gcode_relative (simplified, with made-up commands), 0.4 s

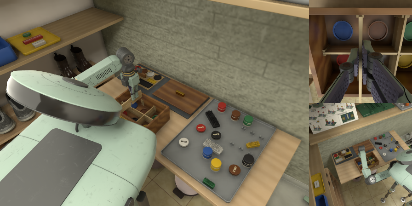R 608 159 129, 1 0 -100, -27 -96 0, 4. Base. Camera -90 -350 864, 64 35 -69, 41 -91 -8

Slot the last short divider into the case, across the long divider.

G91 G1 X0.3 Y0.2 Z-19.1 A0.0 B0.0 C0.0 S0.0
